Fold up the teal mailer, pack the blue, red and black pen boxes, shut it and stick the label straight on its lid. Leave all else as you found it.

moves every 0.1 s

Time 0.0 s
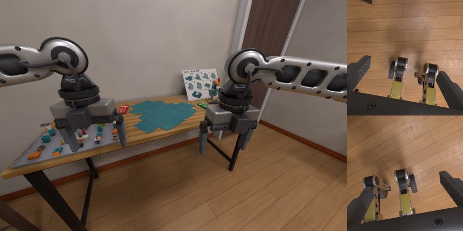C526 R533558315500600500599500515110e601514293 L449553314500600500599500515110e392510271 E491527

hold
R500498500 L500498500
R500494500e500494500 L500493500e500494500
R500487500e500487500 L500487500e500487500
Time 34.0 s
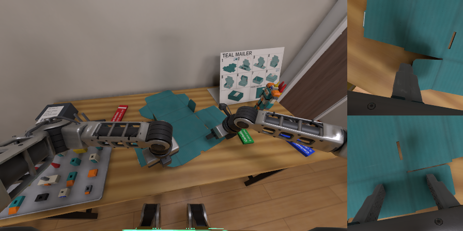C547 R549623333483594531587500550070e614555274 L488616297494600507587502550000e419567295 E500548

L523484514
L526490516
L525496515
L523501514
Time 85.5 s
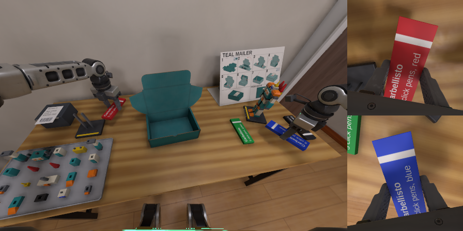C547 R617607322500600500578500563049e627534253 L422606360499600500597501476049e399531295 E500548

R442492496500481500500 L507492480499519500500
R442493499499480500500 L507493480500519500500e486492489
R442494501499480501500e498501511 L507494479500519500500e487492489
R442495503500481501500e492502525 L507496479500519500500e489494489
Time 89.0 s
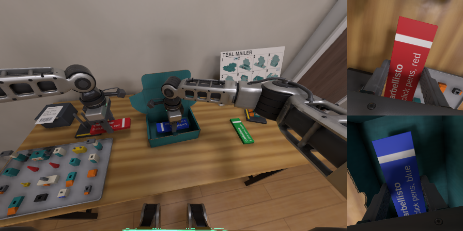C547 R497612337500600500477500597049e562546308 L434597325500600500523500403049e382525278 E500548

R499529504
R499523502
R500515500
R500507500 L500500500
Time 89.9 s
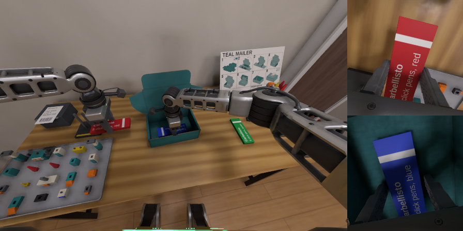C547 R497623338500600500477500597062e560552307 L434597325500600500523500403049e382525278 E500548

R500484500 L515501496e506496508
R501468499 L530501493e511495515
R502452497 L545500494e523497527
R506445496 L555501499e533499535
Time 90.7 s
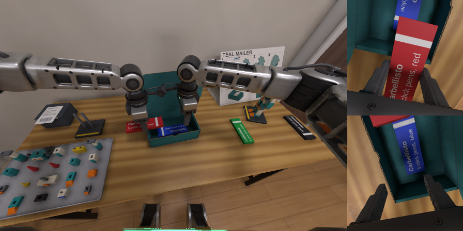C547 R513594334500600500485500599062e579538305 L472597328499600500523500403049e408524301 E500548

R562504491500523500500e552499475 L556503519
R562505491499524500500e549497471 L553507519
R561505491499524500500 L540524515
R561505490499524499500 L525541511
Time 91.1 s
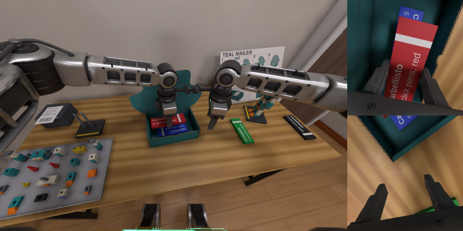C547 R537596331499600500516500599062e602537292 L492600335499600500523500403049e430528309 E500548

R561504491500524499500 L510542508
R561504491500524500500 L501534504
R561504491500523500500 L498523501
R562505491499523500518 L499515500
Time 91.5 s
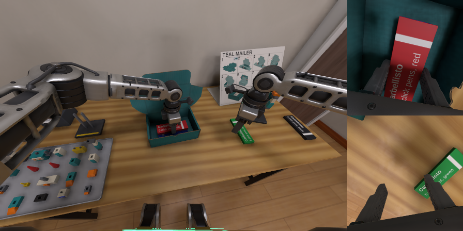C547 R568598326499600500555500584062e618536274 L497617338500600500523500403049e435538309 E500548

R562506494499524500500 L499508500
R561507496500524499500e515493467 L499503500501500500513
R561508498500523499500e511492473
R561509499500523500500 L500500500
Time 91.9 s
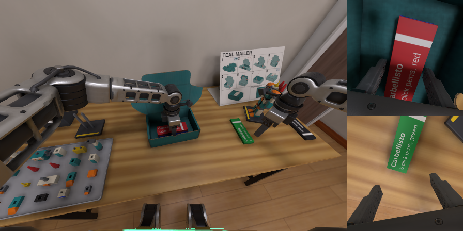C547 R595601324500600500581500559080e625534260 L496619338500600501523501403062e435539309 E500548

R561510500500524500500
R561510501501523500500
R561510503506519501500
R561510507512514502500
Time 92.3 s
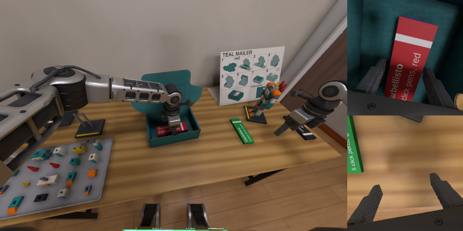C547 R619605324499600502595501531080e627533253 L497619338500600501523501403062e435539309 E500548

R559510512518509504500
R558509518522506504500
R558508524523505504500
R555506527523505503500
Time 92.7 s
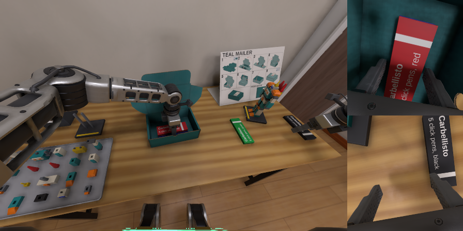C547 R648610332494594533599501517080e627535250 L497619338500600501523501403062e435539309 E500548

R544505523519504502500
R531504516514503501500
R516502510
R504501504502500500500
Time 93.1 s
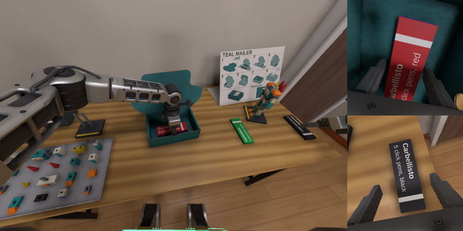C547 R663611339494585552599500512080e625540256 L497619338500600501523501403062e435539309 E500548

R499500502501500500500
R499500500
R499500500
R499502500 L500498500
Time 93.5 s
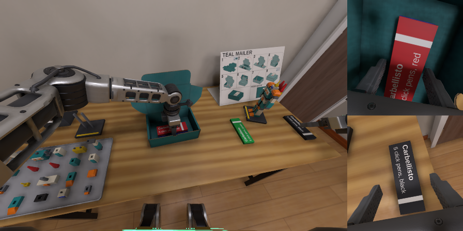C547 R663611339494585553599500512080e625540256 L497619338500600501523501403062e435539309 E500548

R500511500 L500489499
R501521500 L500478499
R501526500 L501467499e495480501
R500524500 L500460497e494474501
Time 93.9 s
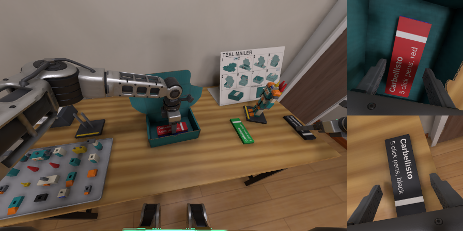C547 R663617339494585553599500512080e623545260 L497613337500600501523501403062e434534309 E500548

R500514500e496507508 L497457496
R500505500500500500466 L492459495
L482464493
L473472490
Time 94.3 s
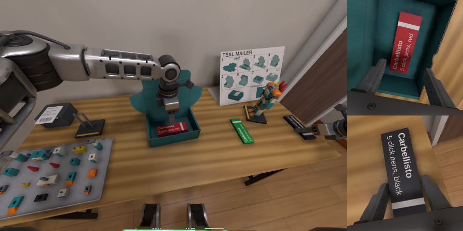C547 R663622339493584553599500512049e622547262 L493593335500600501523501403062e427523308 E500548

L466479489
R499498500 L462486488
R497487498500497500500 L460489488
R494475496500492500500 L459490488e462492480
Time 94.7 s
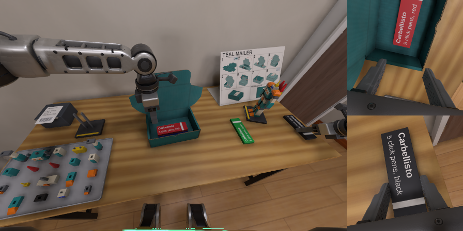C547 R663620339493585553599500514049e623545260 L476585329500600501523501403062e410519302 E500548

R486476490500484500500 L459489489
R478484484500476500500 L460489490
R475490480500473501500 L460489491
R474493479500473501500 L459489491
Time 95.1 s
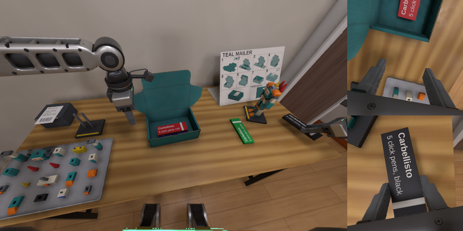C547 R656613334479585549592500540049e626540254 L461581325500600501523501403062e395518291 E500548

R473494479500473500500 L459488492
R472495479500473500500 L461488493e474499471
R471496481500473500500 L468490495e481498476
R471496483500473500500 L478493496e488498483
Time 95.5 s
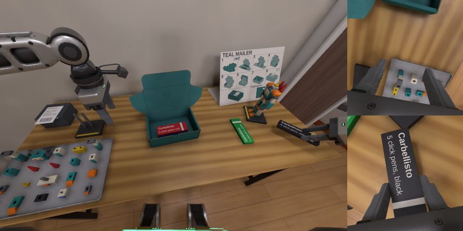C547 R642610324459585534564500577049e627537249 L442575322500600501523501403062e383518279 E500548

R471495486500473500500 L489497498
R470495488499473501500
R469496491499473501500 L499500500
R468496494500473500500
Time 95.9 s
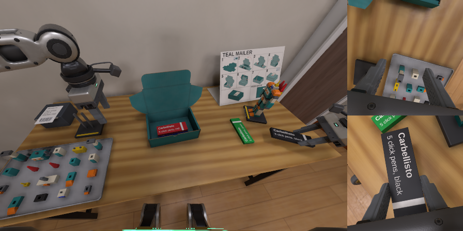C547 R631608318450585517532501595049e627537250 L439574321500600501523501403062e382517276 E500548

R469495497500473500500
R469495499500473500500e497501515
R466495501500476500500
R461494502500480500500
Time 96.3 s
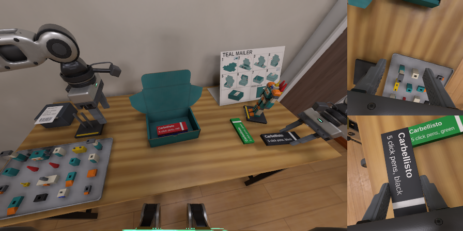C547 R614606317448585493487500599049e626537254 L439574321499600501523501403062e382517276 E500548

R451494504500488501500
R441492507
R436491508
R435490508
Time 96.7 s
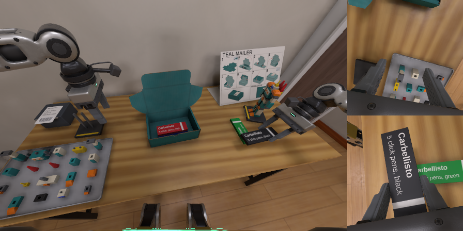C547 R590603320448585488477500597049e625538257 L439574321500600501523501403062e382517276 E500548

R436491509
R436492509
R436493510e487505529
R436495512
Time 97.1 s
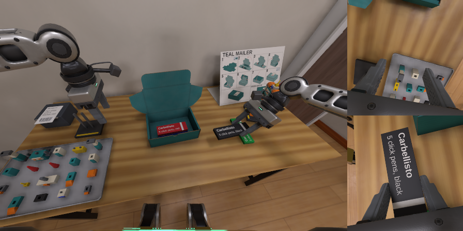C547 R561599324448585488477500597049e621541267 L439574321499600501523501403062e382517276 E500548

R437496513
R437497513
R436497513
R436497514e465504539
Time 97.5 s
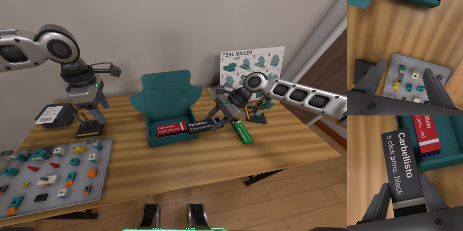C547 R533598329448585487477500597049e610545283 L439574321499600501523501403062e382517276 E500548

R437497514
R439497513
R451498510
R465498508
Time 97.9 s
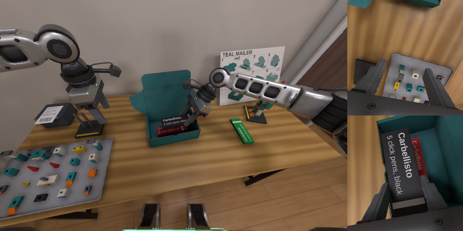C547 R507597335448585487477500597049e592547297 L439574321499600501523501403062e382517276 E500548

R482499505
R495499501500500500500
hold
hold
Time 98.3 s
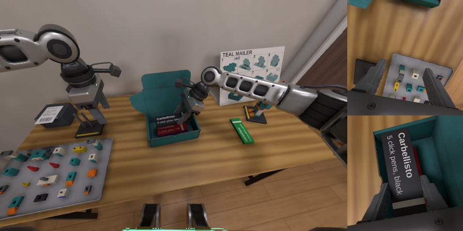C547 R502596336448585488477500597049e588547300 L439574321500600501523501403062e382517276 E500548

R500515503 L509491505500500500488
R499529506 L520481511
R499535507e491513500 L529472516
R499533506e491511500 L533467518
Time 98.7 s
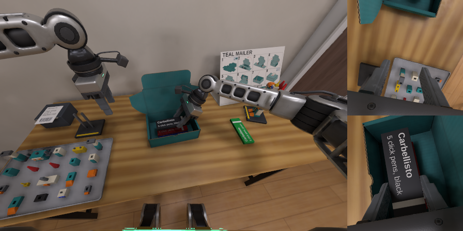C547 R502605337448585487477500597049e586551299 L444569324499600501523501403050e388513283 E500548

R499525503 L536466519
R500516501 L537468521
R501508501 L539473525
R500502500500500500513 L541480528
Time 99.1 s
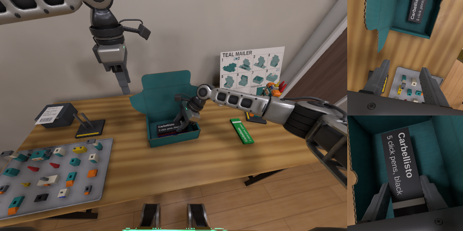C547 R502615339448585487477500597049e584555299 L463553335499600500523501403050e404506294 E500548

L542490530
L542497533e550497520
L541501535e553499517
L539503534e554504514
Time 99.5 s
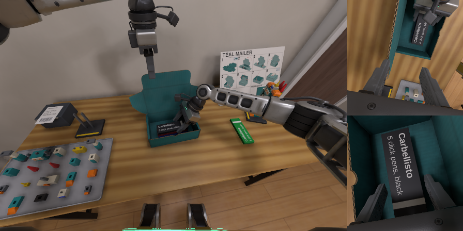C547 R502615339448585487477500597062e584555299 L481550349499600500523500403050e426504304 E500548

L532504527e546506509
L522503520
L511501511
hold
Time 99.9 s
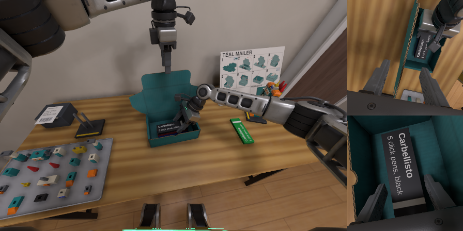C547 R502615339448585487477500597062e584555299 L492551358499600500523500403050e442506307 E500548

hold
hold
R500485498 L500511501
R500470496500502500500 L499522502
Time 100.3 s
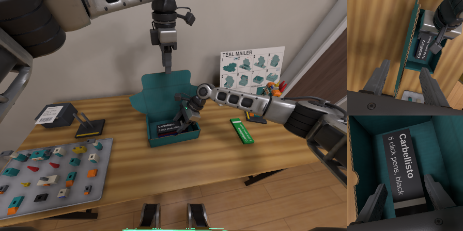C547 R502612338448585487477500597062e584554299 L492553358500600501523501403050e442507307 E500548

R498464495501508501500 L499527501
R494464494502514503500 L499525501500500500460
R488470492503520504500e516484496 L500515500500500500460
R484478490503524504460e511487497 L500504500500500500460
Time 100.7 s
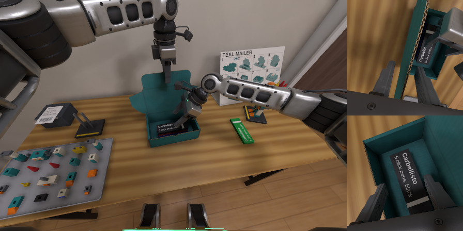C547 R499597336444583501497497600062e591547298 L491563359499600500523501403018e440512308 E500548

R481483488502525505460 L500500500500500500481
R480485488502525505460 L500500500
R480486488502526505478 L501500498
R479487489503526505500 L501500497
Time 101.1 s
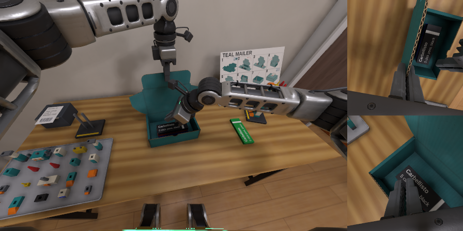C547 R491591331443579523530494595006e591546298 L492563359500600500523501403002e440512308 E500548

R477489493503526505500 L501502498
R475491498503526506500 L500504499
R473494503503526506500 L500504500
R473497505503526505500
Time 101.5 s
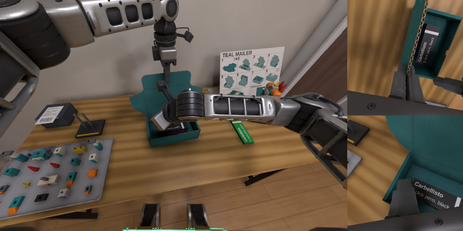C547 R479586329453572550568494573000e577553303 L492563358499600501523501403002e439512308 E500548

R473499507503525505500
R474499507503525505500e449511504
R475499507503526505500e447508501
R473499507503524505500e446506497
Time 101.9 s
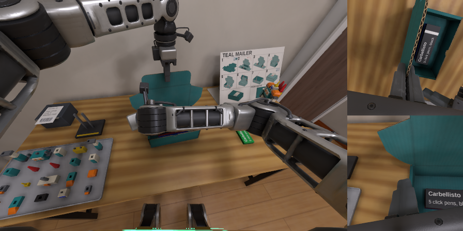C547 R468586331471567569591497541000e554559304 L492563358499600501523501403002e440512308 E500548

R466499508502518504500e446502494
R459500512501511502500e449497492
R460500522501505501500e457492493
R466500533
